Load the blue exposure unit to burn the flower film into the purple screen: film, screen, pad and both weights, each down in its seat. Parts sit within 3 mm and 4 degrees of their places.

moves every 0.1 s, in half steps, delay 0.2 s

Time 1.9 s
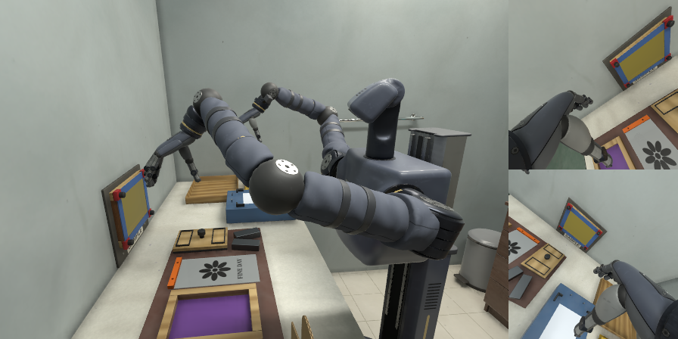C516 R489547521500600500400500491096t515488623i521606624m504606625r487607622l472604602e582527554 L445553416500600500600500508096t515512623i521394624m504394625r487393622l472396602e509538355

hold
R500496500 L500496500
R500490500e500490500 L500490500e500490500
R502480499e500480500 L500480500e499480498
R502470499e501470502 L502470499e499470498
R502462499e500462500 L502462499e499462498
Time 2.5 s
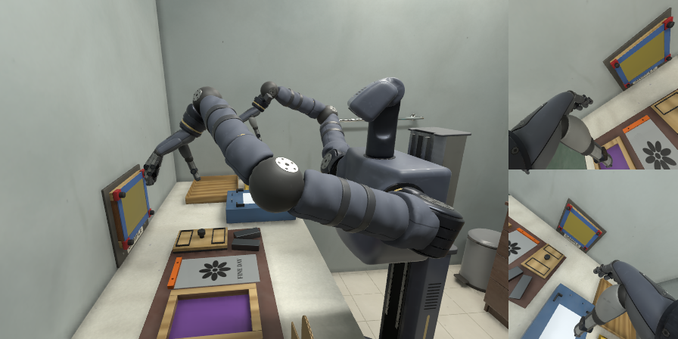C516 R489544521500600500400500491096t515488623i521606624m504606625r487607622l472604602e582525554 L445551416500600500600500508096t515512623i521394624m504394625r487393622l472396602e509536355

R500454500e499456498 L500454500e501456502
R500446500e498452496 L499446498e503452505
R500452500e498454496 L500450500e502456504
R500458500e500458500 L502458499e500460500
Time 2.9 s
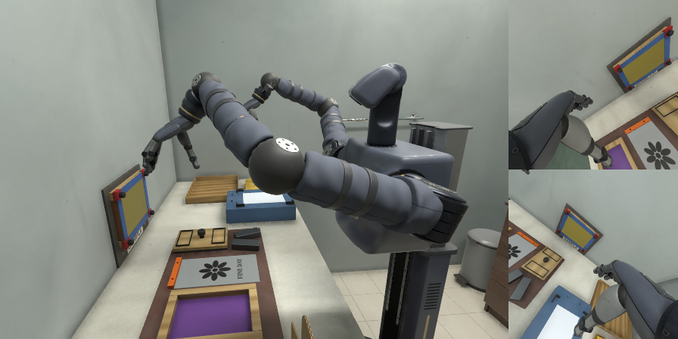C516 R489534521500600500400500491096t515488623i521606624m504606625r487607622l472604602e582516553 L445541416500600500600500508096t515512623i521394624m504394625r487393622l472396602e509526356

R500460500e500460500 L500462500e499460498
R500458500e500460500 L500460500e500458500
R500462500e500462500 L500462500e500460500
R502464499e500462500 L500462500e499462498
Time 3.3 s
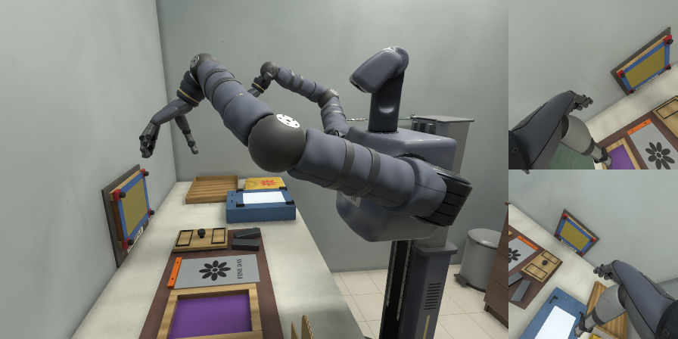C516 R489526521500600500400500491096t515488623i521606624m504606625r487607622l472604602e582509553 L445532416500600500600500508096t515512623i521394624m504394625r487393622l472396602e509519356

R501460497e500460500 L500460500e499460498
R499456498e500458500 L502458499e500458500
R500460500e500460500 L502460499e500460500
R500460500e500460500 L500460500e500460500
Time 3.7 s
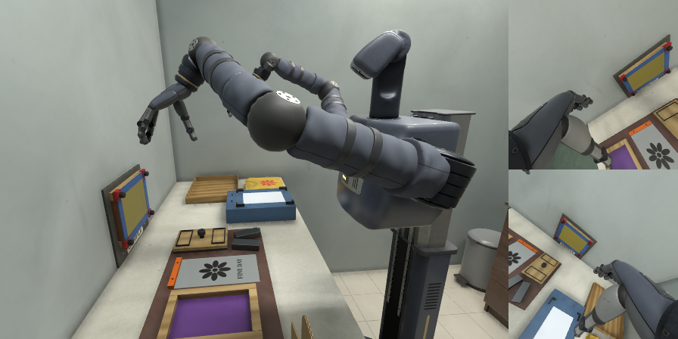C516 R489516521500600500400500491096t515488623i521606624m504606625r487607622l472604602e582497553 L445522416500600500600500508096t515512623i521394624m504394625r487393622l472396602e509508356

R500458500e500460500 L500458500e500460500
R500460500e500460500 L500460500e500460500
R500462500e501462502 L500462500e499462498
R502460499e500460500 L500460500e499460498
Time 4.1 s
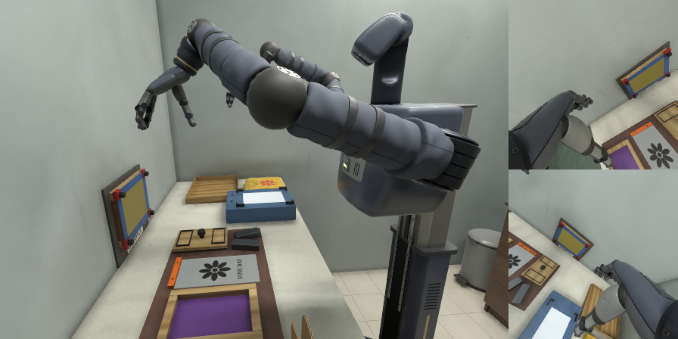C516 R489508521500600500400500491096t515488623i521606624m504606625r487607622l472604602e582491553 L445515416500600500600500508096t515512623i521394624m504394625r487393622l472396602e509502356

R502458499e500458500 L501458497e500458500
R500458500e500458500 L501458497e500458500
R500458500e500458500 L500458500e500458500
R500458500e500458500 L500458500e500458500
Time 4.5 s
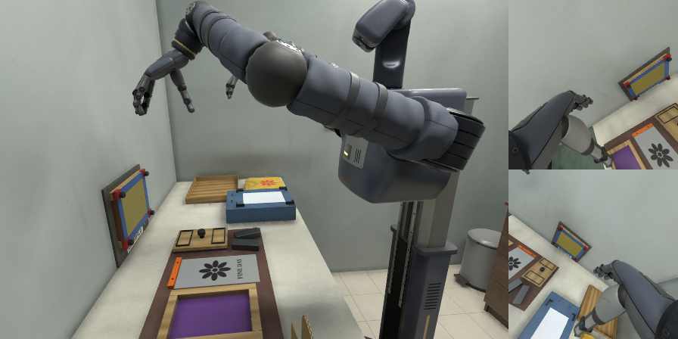C516 R489498521500600500400500491096t515488623i521606624m504606625r487607622l472604602e582480553 L445505416500600500600500508096t515512623i521394624m504394625r487393622l472396602e509490356

R500462500e501462502 L500462500e499460498
R500472500e500466504 L500470500e497466495
R500482500e502478504 L500482500e498478496
hold
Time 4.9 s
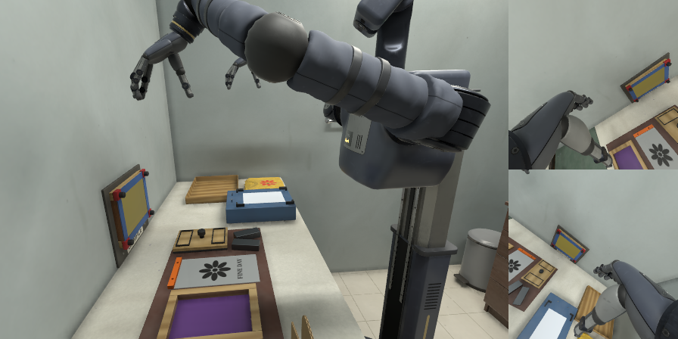C516 R489490521500600500400500491096t515488623i521606624m504606625r487607622l472604602e582471554 L445496416500600500600500508096t515512623i521394624m504394625r487393622l472396602e508482355

R501498497
hold
R500498500
hold
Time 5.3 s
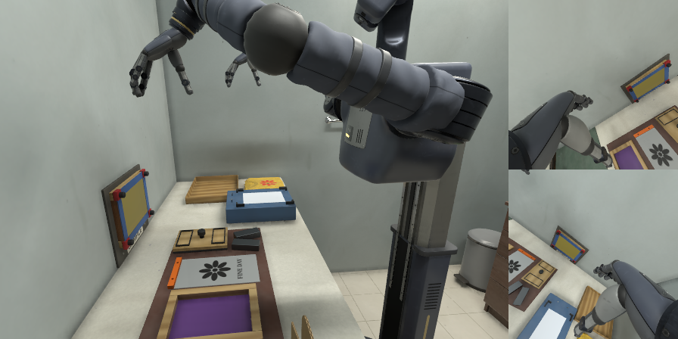C516 R489490521500600500400500491096t515488623i521606624m504606625r487607622l472604602e582470554 L445496416500600500600500508096t515512623i521394624m504394625r487393622l472396602e508481355

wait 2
Ri501500500m501500500r500484501l500495502
Ri502500500r500456492l502471507
Ri502500500m502500500r502438465l506442491
Rr503453448l507442463
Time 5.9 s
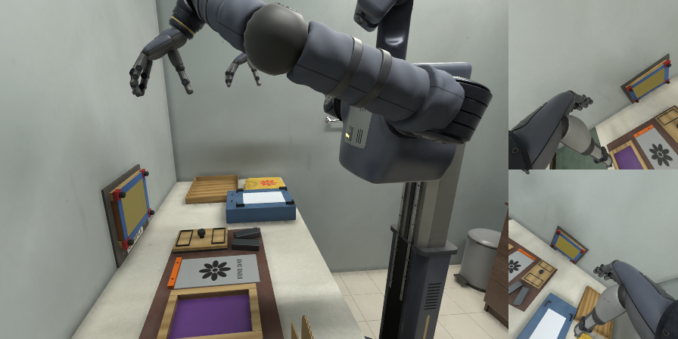C516 R489490521500600500400500491096t515488623i522605624m504606625r487596623l472600604e582470554 L445496416500600500600500508096t515512623i521394624m504394625r487393622l472396602e508481355

Rr502479458l505468455 L502498499
Rl501493470
Rl500501487
Rt500502501i500496501m500498500r500501496l500500494
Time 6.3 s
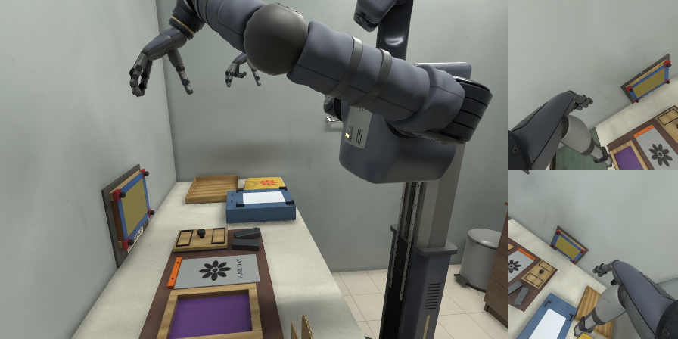C516 R489489521500600500400500491096t515488623i523606624m506606625r490540574l479538573e582470554 L445496416500600500600500508096t515512623i521394624m504394625r487393622l472396602e508481355

R498516501t500511501i500486501m500489500
R496538502t500511501i501486501m500488500
R493560504t500513501i501489500m500488500
R490576507t500512500i500489500m500488500
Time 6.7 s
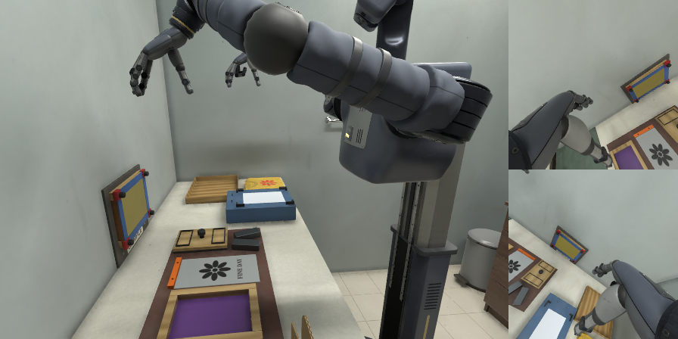C516 R489491521500600500400500491095t515491624i523599626m506603625r490540567l478539560e582471554 L445496416500600500600500508096t515512623i521394624m504394625r487393622l472396602e508481355

R487592509t500512500i500489500m500488500e498544519
R487602509t500511500i500489500m500488500e503538514
R488608508t500511500i500494500m500488500e505530511
R487608506t500509500i500495500m500495500e503518505
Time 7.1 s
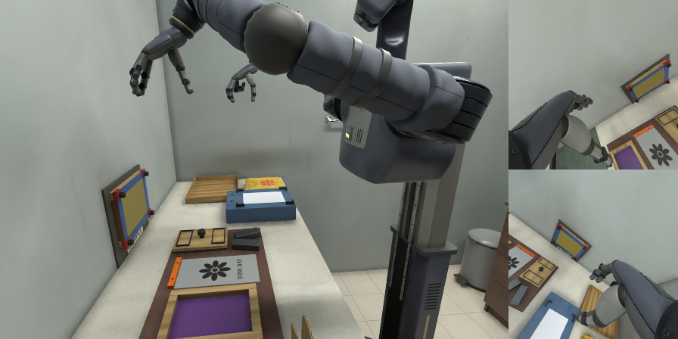C516 R487507523500600500400500491062t515508625i524583626m506586625r490540567l478539559e581480558 L445495416500600500600500508096t515512623i521394624m504394625r487393622l472396602e508481355

R486608507t500502500i500496500m500495500
R487610509t500503500
R487610509t500503499i500497499m500496499r500500499
R486610507t500501500i500499500m500499500
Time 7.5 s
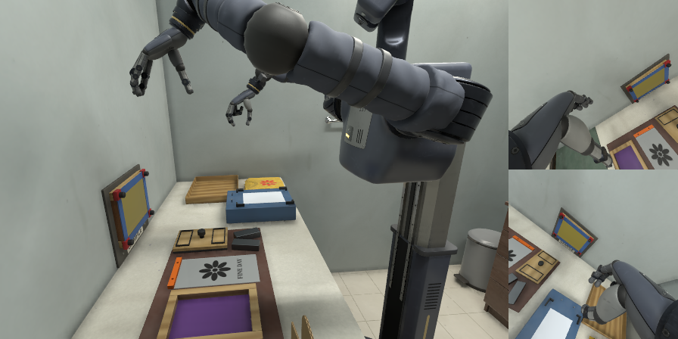C516 R484534525500600500400500491042t515518625i524575626m506575625r490540567l478539559e581485560 L445496416500600500600500508096t515512623i521394624m504394625r487393622l472396602e509481355

R485608501t500501500
R482608495i500501500
R478606487
R473604478
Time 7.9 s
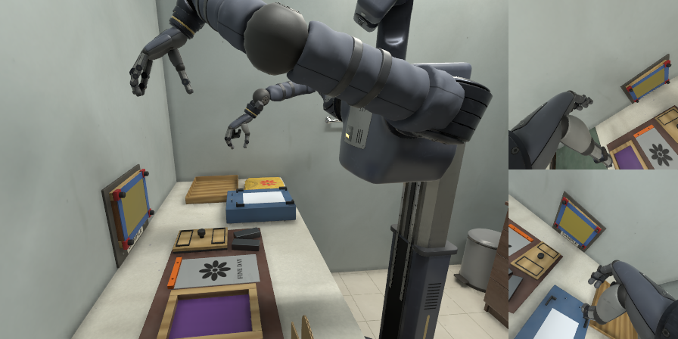C516 R480558526500600500400500491039t515520624i524573626m506574625r490540566l478539559e574493562 L445495416500600500600500508096t515512623i521394624m504394625r487393622l472396602e509481355

R469598464
R467592452
R463580438
R460570428
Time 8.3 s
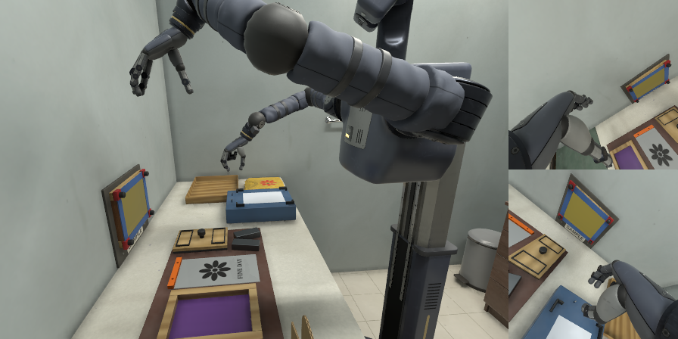C516 R475578521500600500400500491039t515520624i524574625m506574625r490540566l478539559e565507563 L445495416500600500600500508096t515512623i521394624m504394625r487393622l472396602e509481355

R457558418
R457546410
R457536405e434584443
R456526401
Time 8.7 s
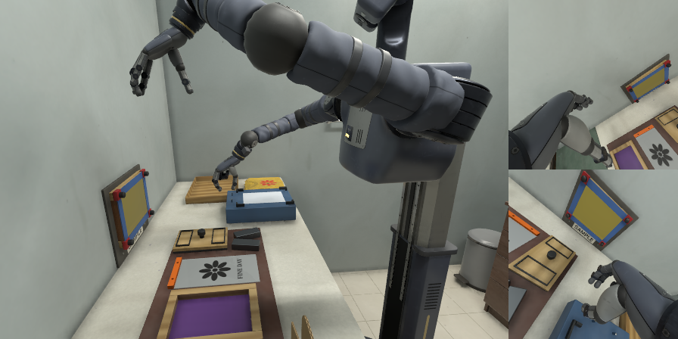C516 R466595505500600500400500491039t515520624i524574625m506574625r490540566l478539559e553532557 L445495416500600500600500508096t515512623i521394624m504394625r487393622l472396602e509481355

R456520399
R458516398
R458512398
R458510398
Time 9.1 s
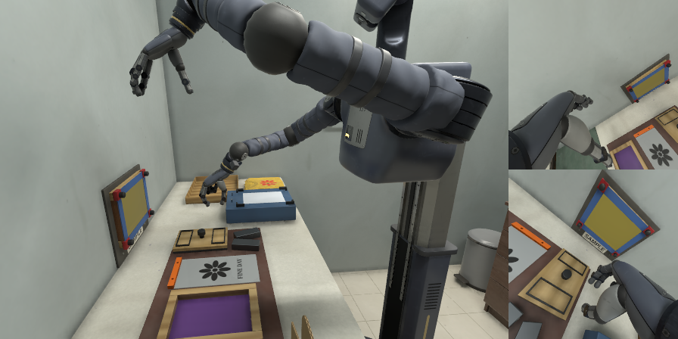C516 R456602481500600500400500491039t515520624i524574625m506574625r490540566l478539559e535552539 L445496416500600500600500508096t515512623i521394624m504394625r487393622l472396602e508481355

R458510398
R458512398
R456512399e447512410
R458512398
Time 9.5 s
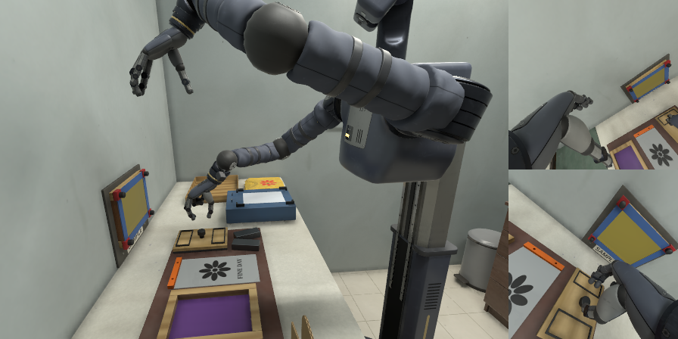C516 R446604459500600500400500491039t515520624i524574625m506574625r490540566l478539559e523560519 L445496416500600500600500508096t515512623i521394624m504394625r487393622l472396602e508481355

R460516402
R462526405
R469540424
R478552446
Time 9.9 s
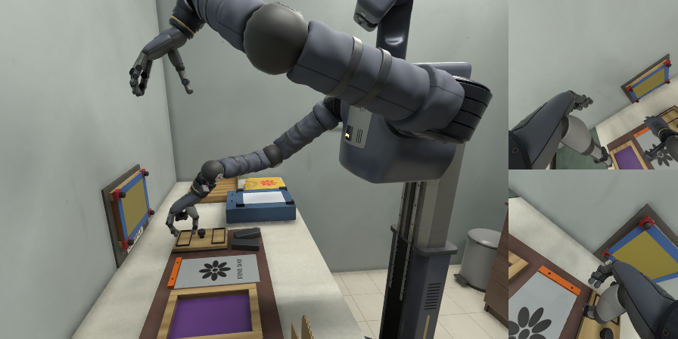C516 R437608436501600500400501491039t515520624i524574625m506574625r490540566l478539559e513561498 L445496416500600500600500508096t515512623i521394624m504394625r487393622l472396602e508481355

R488552475
R496544493
R501528502
hold
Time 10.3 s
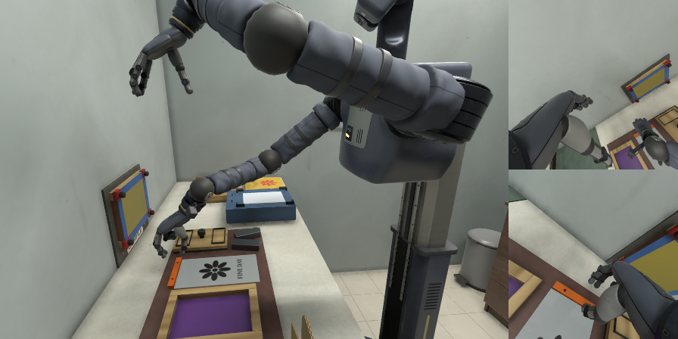C516 R433617426501600500400501491039t515520624i524574625m506574625r490540566l478539559e512562488 L445496416500600500600500508096t515512623i521394624m504394625r487393622l472396602e508481355

hold
R500500500
hold
hold
